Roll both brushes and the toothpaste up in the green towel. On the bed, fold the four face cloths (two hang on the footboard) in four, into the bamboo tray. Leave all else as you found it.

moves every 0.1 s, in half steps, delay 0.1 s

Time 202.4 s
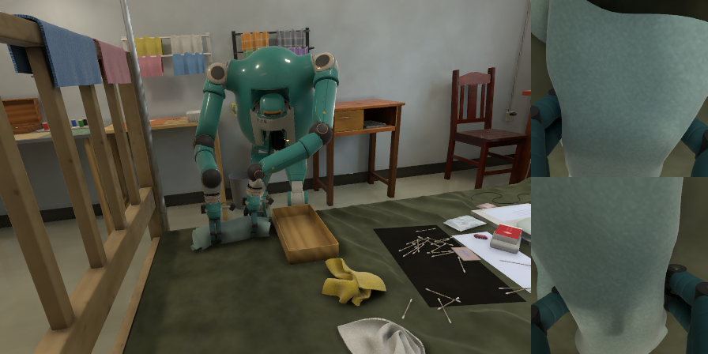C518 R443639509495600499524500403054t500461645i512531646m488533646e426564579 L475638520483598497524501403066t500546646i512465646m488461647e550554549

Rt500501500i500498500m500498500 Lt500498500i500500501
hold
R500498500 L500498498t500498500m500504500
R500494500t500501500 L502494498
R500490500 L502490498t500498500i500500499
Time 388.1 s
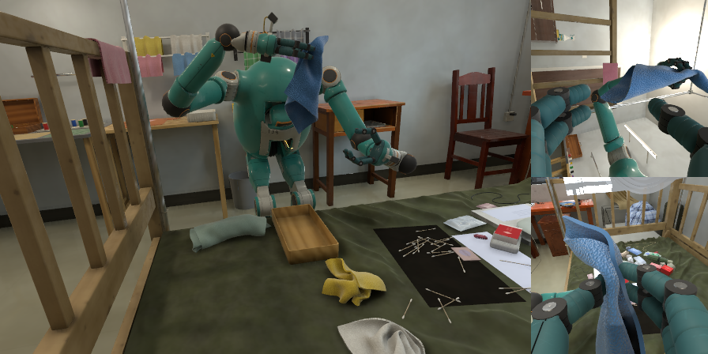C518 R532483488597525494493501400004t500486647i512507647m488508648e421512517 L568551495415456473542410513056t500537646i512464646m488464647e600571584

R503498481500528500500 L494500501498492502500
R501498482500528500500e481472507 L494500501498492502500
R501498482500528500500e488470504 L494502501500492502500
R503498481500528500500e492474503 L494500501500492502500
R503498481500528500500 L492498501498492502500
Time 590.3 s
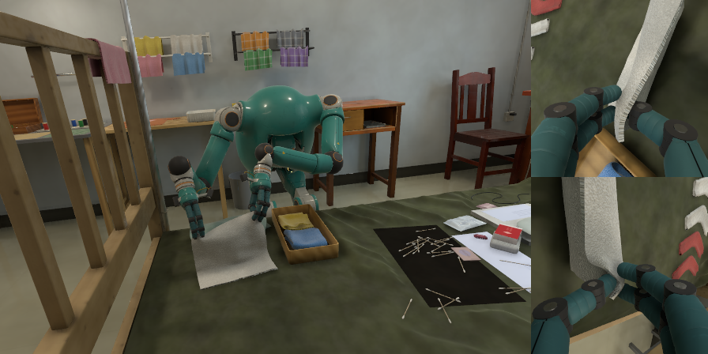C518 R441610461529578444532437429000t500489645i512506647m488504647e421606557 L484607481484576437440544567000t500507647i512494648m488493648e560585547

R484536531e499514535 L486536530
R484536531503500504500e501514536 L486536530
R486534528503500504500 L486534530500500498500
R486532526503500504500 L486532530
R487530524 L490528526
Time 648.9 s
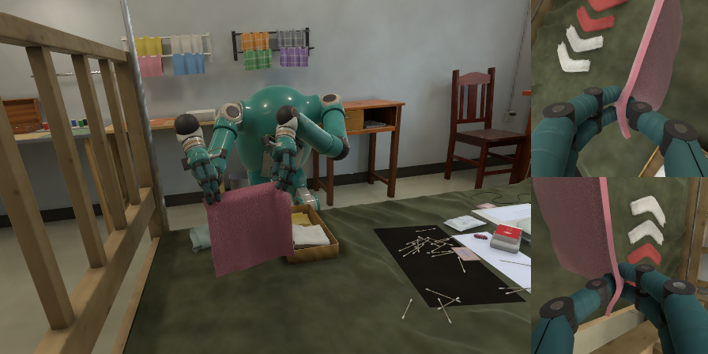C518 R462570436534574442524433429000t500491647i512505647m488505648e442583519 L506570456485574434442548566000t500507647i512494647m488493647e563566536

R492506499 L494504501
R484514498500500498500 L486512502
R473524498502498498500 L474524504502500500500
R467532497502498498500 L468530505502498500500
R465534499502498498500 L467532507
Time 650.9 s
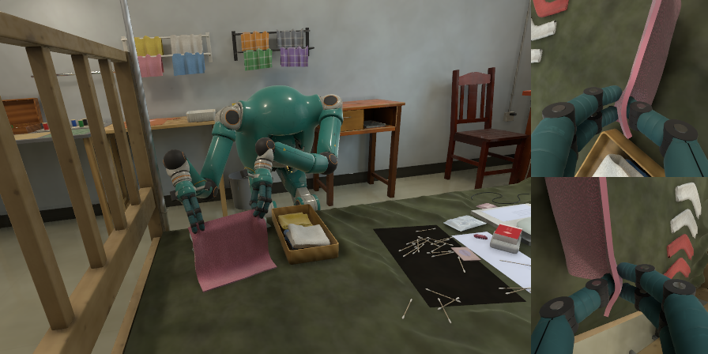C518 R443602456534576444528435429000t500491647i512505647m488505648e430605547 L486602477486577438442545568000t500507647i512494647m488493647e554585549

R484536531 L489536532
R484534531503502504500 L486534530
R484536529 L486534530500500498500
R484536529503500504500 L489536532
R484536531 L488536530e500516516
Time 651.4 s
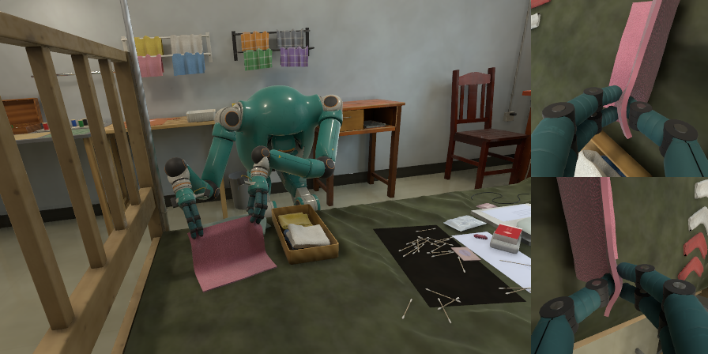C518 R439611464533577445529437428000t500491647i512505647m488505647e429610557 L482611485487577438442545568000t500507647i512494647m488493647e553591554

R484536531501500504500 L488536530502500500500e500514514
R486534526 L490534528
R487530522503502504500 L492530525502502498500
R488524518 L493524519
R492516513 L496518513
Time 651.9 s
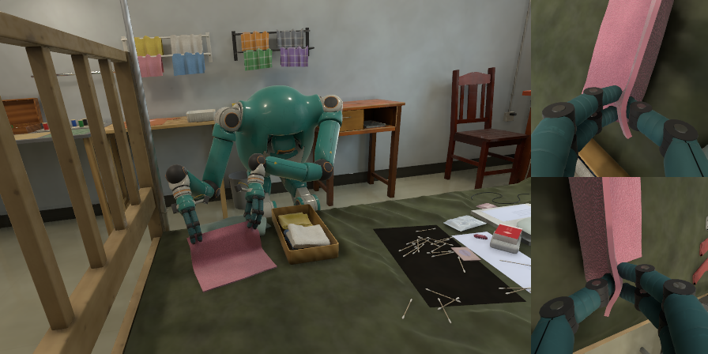C518 R435619471531578446531438428000t500491647i512505647m488505647e429612565 L479619492487578438443545569000t500507647i512494647m488493647e552594557

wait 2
R500502498
hold
R500500498500500502500
R503496493501500506500 L508496497500500502500
R508490485503500508500 L513492492503502506500
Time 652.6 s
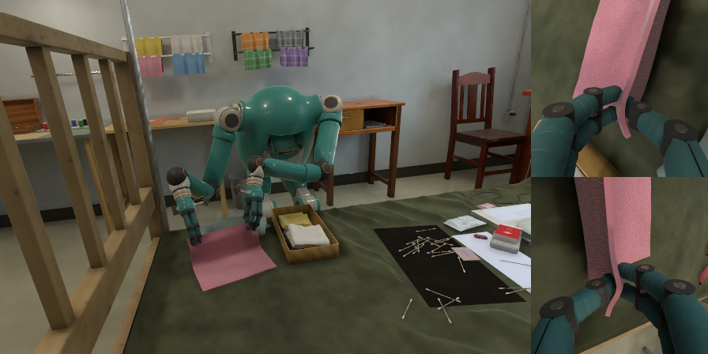C518 R435621473530579447532439427000t500491647i512505647m488505647e428613567 L478621494487578439443545569000t500507647i512494647m488493647e552595559

R515490476508498511500 L518492483505502507500
R518494471512498514500 L521496477507504509500
R515504467516500514500 L523504474509504507500
R513512468516502512500 L522514472509504505500
R513520468516502510500e513484452 L520522469507506505500
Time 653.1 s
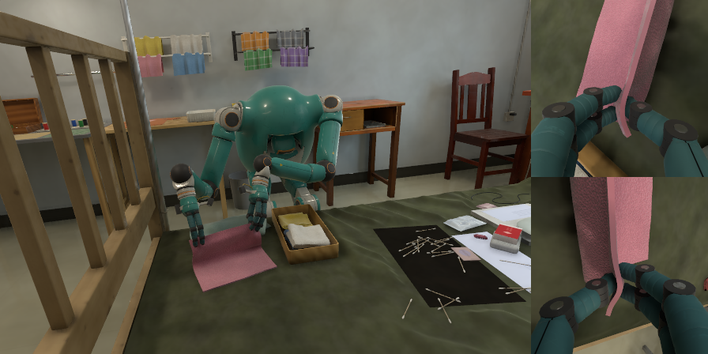C518 R439620467523587455539450423000t500491647i512505647m488505647e428608555 L482620489481580444442537573000t500507647i512494647m488493647e556595557

R513524468515500508500 L519526467507506505500
R511528466515500508500 L519528467508504503500
R511528466516502510500 L518528469508504503500
R513526466516502510500 L519528467509506505500
R513524466516500510500 L519526467509506505500
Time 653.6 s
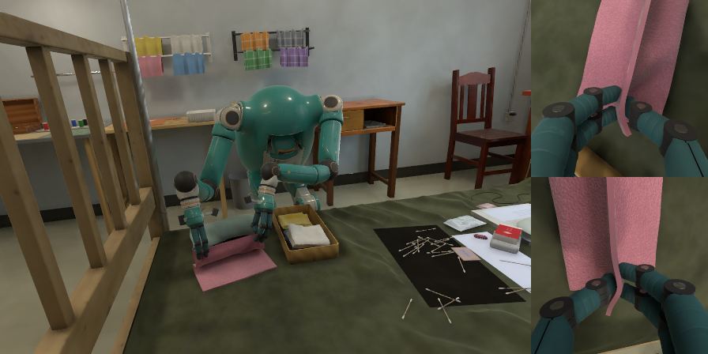C518 R442628459516594469542465416000t500491647i512505647m488505647e432604544 L486628481475583451444529578000t500507647i512494647m488493647e558593555

R513524466516500510500 L520524469507506505500e512486484
R515522465516502510500 L520522469507506505500e512484482
R515520465516502510500 L521522467509504505500
R513520466516500510500 L519520467509504505500
R514518470513500508500 L518520471507506503500
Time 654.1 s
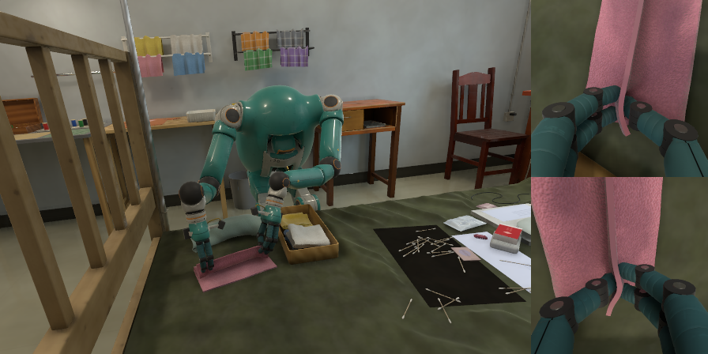C518 R446634452510598482544480412000t500491647i512505647m488504647e436598533 L489634473470586458446522582000t500507647i512494647m488494647e559589551

R512516472511500508500 L516516473507504503500
R509512478509500507500 L515512480505504503500
R504508485505500505500 L512508486503502504500
R501504492 L509506491
L505502495500500500500
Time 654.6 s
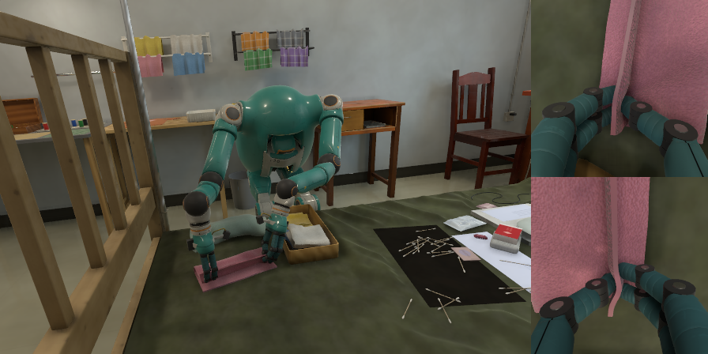C518 R449638446505600492545491411000t500491647i512505647m488504647e441590524 L492638468466587464449515584000t500507647i512494647m488494647e558585548

hold
L504500499
Rt500513494i500492497m500492496 Lt500488494i500508497
R499500496t500505496i500499498m500500498 L506500497t500496496i500501498m500501498
R501500494t500490498i500513500m500514500 L507500495t500511499i500487500m500488500
R501500492t500480499i500522500m500522500 L507500493t500521499i500478500m500479500
R503500492t500479499i500523500m500524500 L505500493t500522499i500478500m500478500
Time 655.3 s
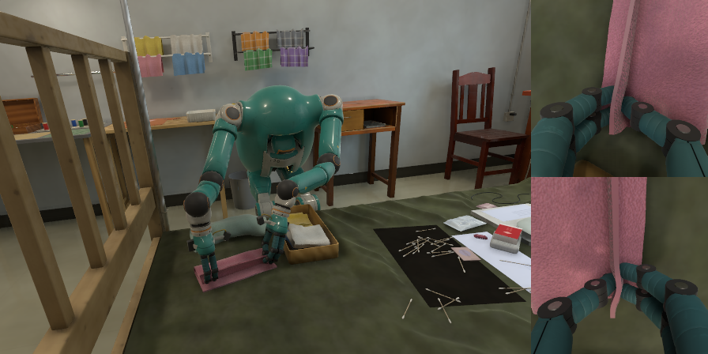C518 R449638445504600492545491411006t500487645i512511646m488510647e442589523 L493638467467587464449515584006t500512646i512489646m488489646e558585548

R503500493t500486500i500515500m500515500 L503498493t500519499i500486500m500486500
R503498495i500506500 L503498493t500513499
R503498495t500499500m500502500 L503500493t500509500
R503500493 L501500494
R503500493 L501500496t500502500
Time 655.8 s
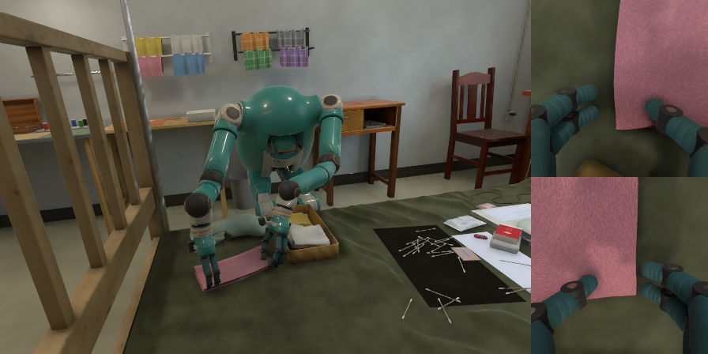C518 R450638444504600492545491411042t500470645i512529647m488529647e443588522 L494638465466587464449516584047t500535645i512471647m488471647e557584547

R501500496 L501500496t500500501
R501500496 L503500495t500499501
R503500495 L501500494t500497501
R503500495 L503500493t500496500
R503500495 L503500495t500495500
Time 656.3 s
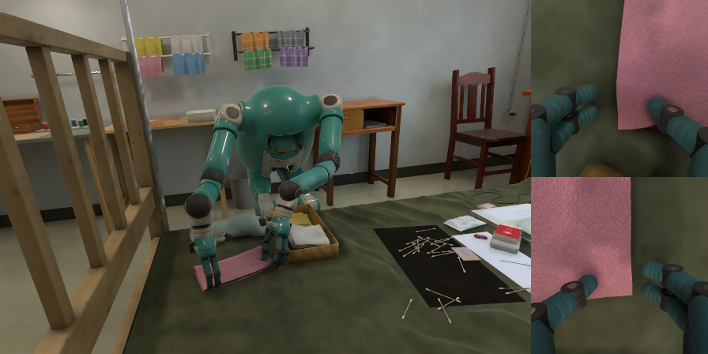C518 R450638442504600492545491411042t500470645i512529647m488529647e443587521 L494638464466587464449515585047t500535646i512471647m488471647e557583546

Lt500495500
L500500498t500496500
Lt500497500
hold
Lt500498500
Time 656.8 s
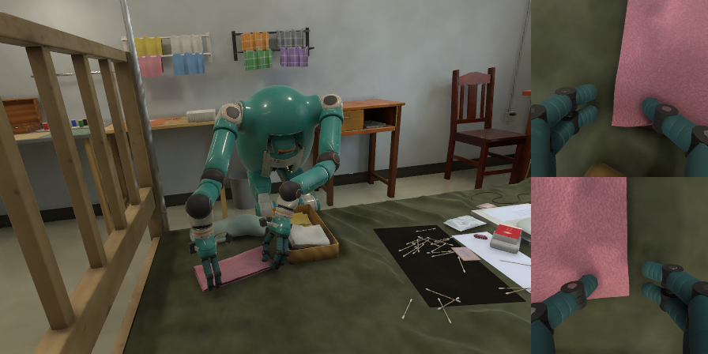C518 R451638442504600492545491411042t500470645i512529647m488529647e444586521 L495638463466587464449516584042t500530646i512471647m488471647e557582546

L500500500
R500492498t500492500i500509500m500508500 L500492500
R500476498t500489500i500511500m500511500 L502476498
R499458496 L501454496t500501500
R501446496 L501434494
R504450497502508500500 L505430495500502502500
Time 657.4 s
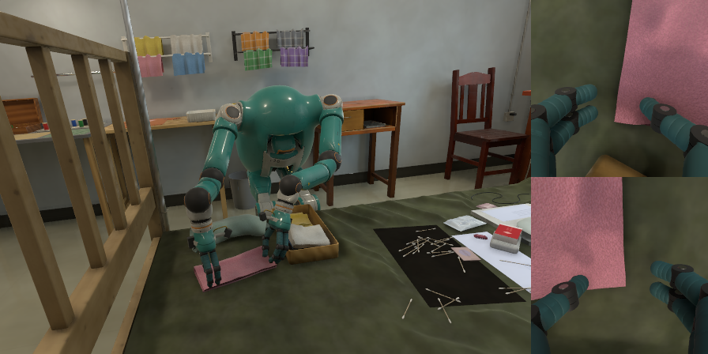C518 R451631441504600492545491411061t500460645i512538647m488539647e443585520 L495630463466587463449516584041t500529646i512471647m488471647e558582545

R504472501502518500500 L508440499501504506500
R505492505502526500500 L516452502501506508500
R507500509504530499500 L523458505501506508500
R510500513504532499500 L531460508501506508500
R510498515502532500500 L538464511499506510500e549510501
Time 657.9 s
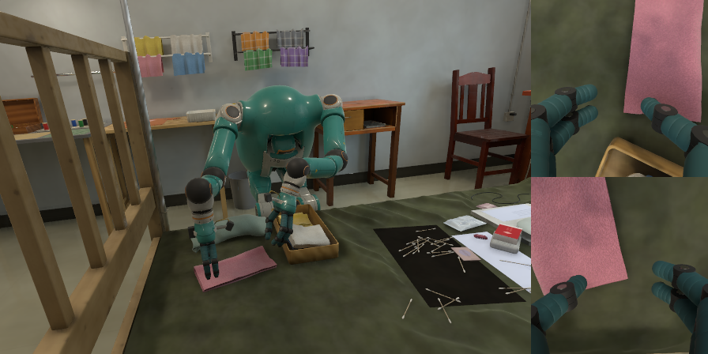C518 R452626442502600493525493404063t500459645i512539647m488540647e445584519 L499616463460585465452513587042t500530646i512471647m488471647e564580543

R513498518502532500500 L544466512499506510500
R513498520502532500500 L548468513501506510500
R513498520502532500500 L553470517501506510500
R513500522502532500500 L557472516499506510500
R516500524504532499500 L557474518499506510500
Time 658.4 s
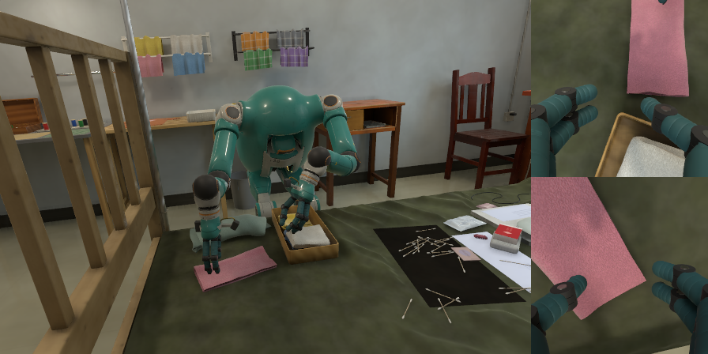C518 R456625448501600494492494400063t500459645i512539647m488540647e449590522 L513606468450580468456508589042t500530646i512471647m488471647e580585546

R515502522504532497500 L557476520501506508500
R515500520502532500500 L559476520501506508500
R515500520502530500500 L557476520501508510500
R515500520502530500500 L556478520499506510500
R513502516502532500500e493508509 L558478522497506508500
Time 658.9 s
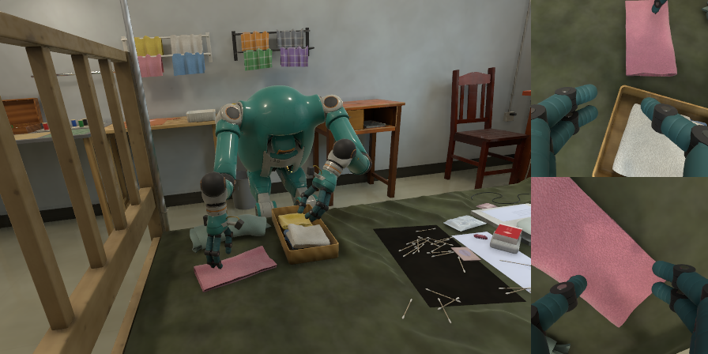C518 R460625454500600496463496407063t500459645i512539647m488540647e454594526 L529599474441575471460505592042t500530646i512471647m488471647e592587551

R514504516502532500500e471506508 L558478524497506508500
R514508516502532500500e473506508 L558478526497506507500
R517512518502532500500e485508510 L561478529495506507500
R517512518500532500500e496510511 L565480531495506509500
R516514516500532500500e504512512 L568482535497506508500
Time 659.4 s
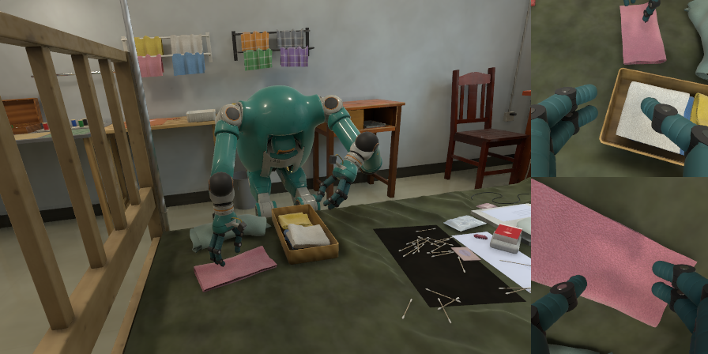C518 R464627459499600497437497422063t500459645i512539647m488540647e449596528 L545593481434570471465506593042t500530646i512471647m488471647e604590559

R518518515502532500500e510514513 L568482535497506507500
R518520515502532500500 L570482536495504507500
R519522517500532500500 L573484540495504509500
R518522515500530500500 L571486540495506509500
R516520514502528500500 L564488537497506507500
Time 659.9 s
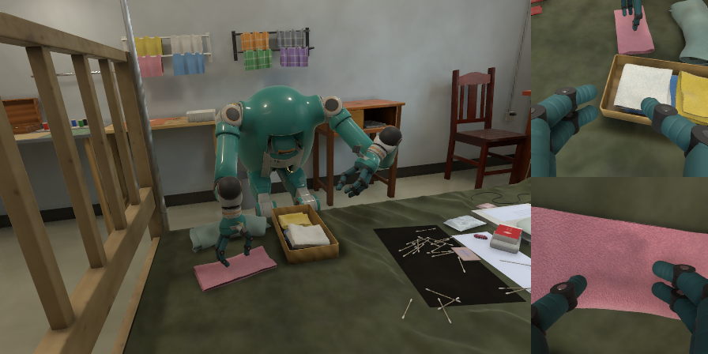C518 R469633463499600498417498444063t500459645i512539647m488540647e453600532 L564588492428563471469508595042t500530646i512471647m488471647e616592571

R514516512502522500500 L553490529499504504500
R509512509500516502500 L537492521499504504500
R505508505500510502500 L524496515
hold
hold
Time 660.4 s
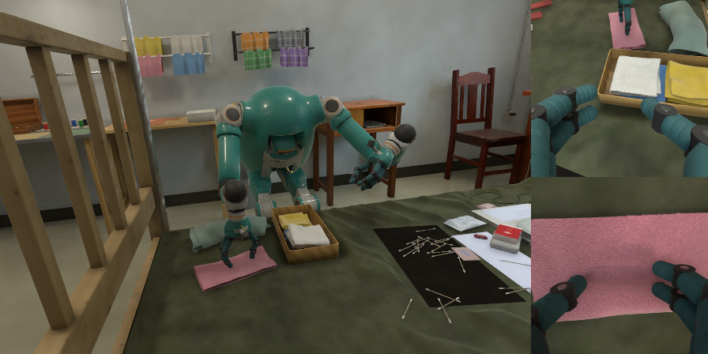C518 R471636465498600499410498456063t500459645i512539647m488540647e456602534 L573587497426561472471508595042t500530646i512471647m488471647e620592576

hold
hold
hold
L498500498
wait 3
Rt500520500i500518500m500517500
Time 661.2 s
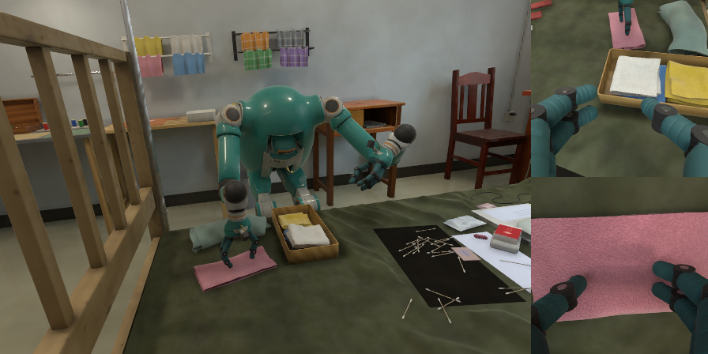C518 R471636465498600499410498456063t500459645i512539647m488540647e456602534 L573587497426561472471508595042t500530646i512471647m488471647e620592576

Rt500517502i500513501m500513501
Rt500517501i500511501m500511501
Rt500517499i500507501m500507501
Ri500507501m500507501
Ri500507500m500507500
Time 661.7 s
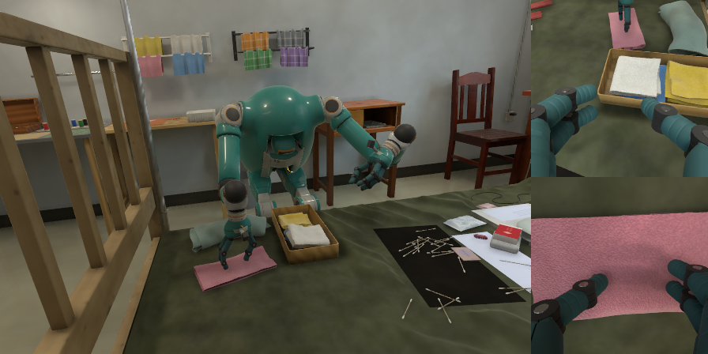C518 R471636465498600499410498456054t500486646i512557648m488557648e456602534 L573587497426561472471508595042t500530646i512471647m488471647e620592576

Ri500508500m500508500
Ri500508499m500508499
Ri500507499m500507499
Ri500507499m500507499
Ri500506499m500506499
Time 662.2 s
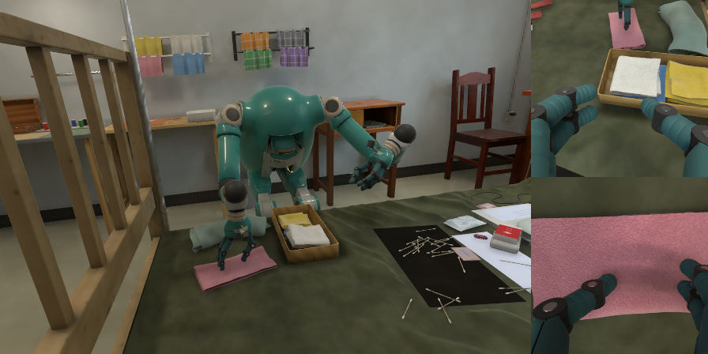C518 R471636465498600499410498456061t500489645i512567648m488567648e456602534 L573587497426561472471508595042t500530646i512471647m488471647e620592576

Ri500506499m500506499
R500502500
R502506500
R502510500
R500512500
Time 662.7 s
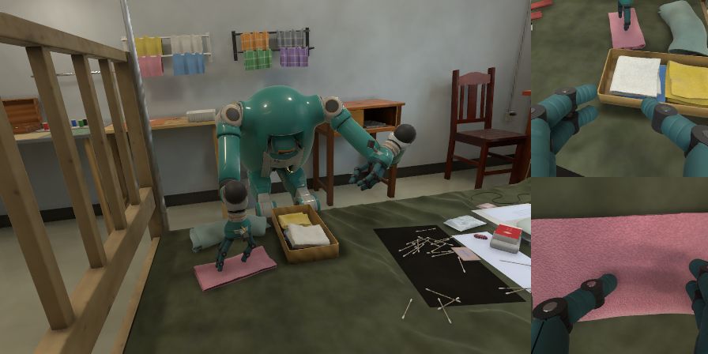C518 R471637465498600499410498456068t500489645i512574646m488574646e457602534 L573587497426561472471508595042t500530646i512471647m488471647e620592576

R500512500
R500512498
R500512498
R500508500
hold
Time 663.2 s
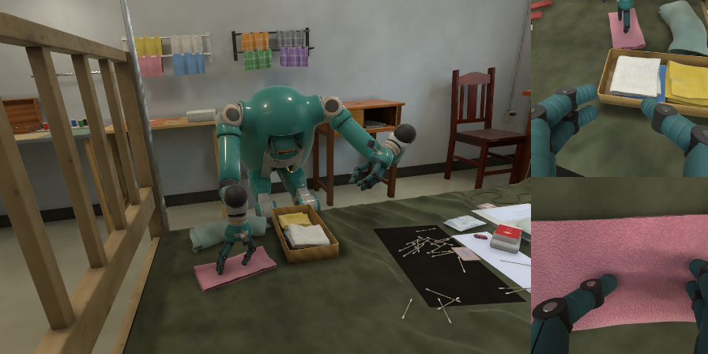C518 R471639465498600499410498456068t500489645i512574646m488574646e457602535 L573587497426561472471508595042t500530646i512471647m488471647e620592576

hold
Ri500496500m500496500
Ri500495500
Ri500495500m500495500
Ri500493501m500493501
Ri500492501m500492501
Ri500491501m500492501
Ri500492500m500492500
Ri500492500m500492500
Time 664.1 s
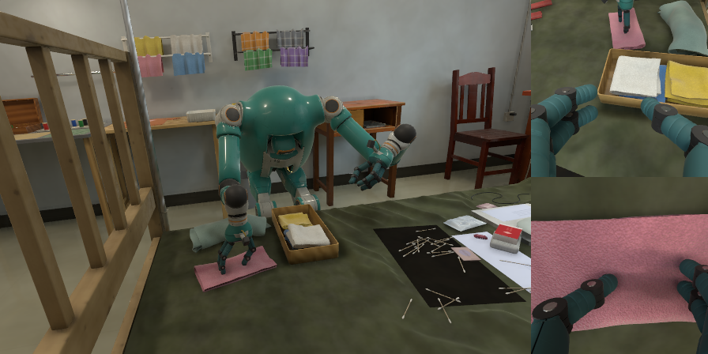C518 R471639465498600499410498456057t500489645i512563647m488564647e457602535 L573587497426561472471508595042t500530646i512471647m488471647e620592576

Ri500492500m500492500
Rm500494500
hold
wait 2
Ri500488500m500490500
Ri500482500m500482500
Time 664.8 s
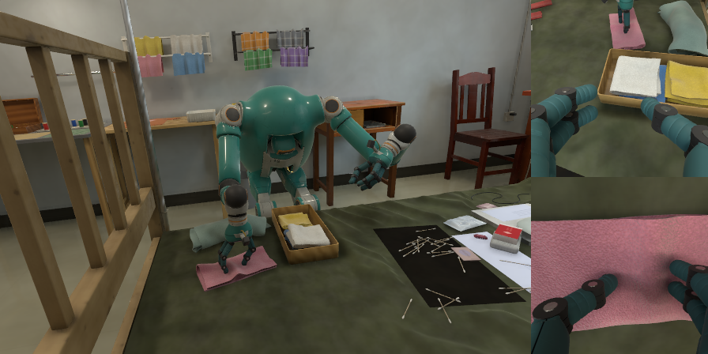C518 R471639465498600499410497456049t500490645i512556647m488556647e456602535 L573587497426561472471508595042t500530646i512471647m488471647e620592576

Rm500483500
hold
hold
hold
hold
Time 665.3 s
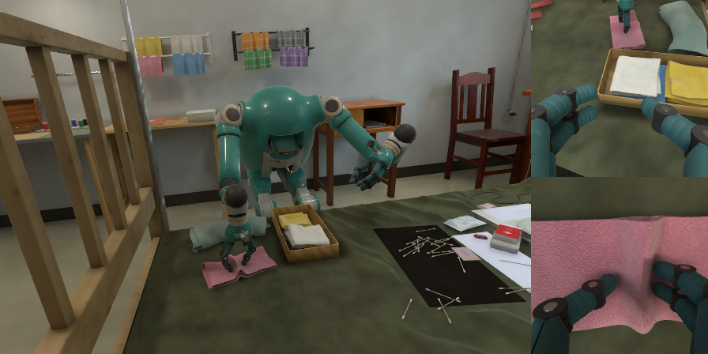C518 R471639465498600499410497456033t500489645i512540647m488540647e456602535 L573587497426561472471508595042t500530646i512471647m488471647e620592576

hold
hold
Ri500486500m500486500
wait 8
Ri500489500m500489500
hold
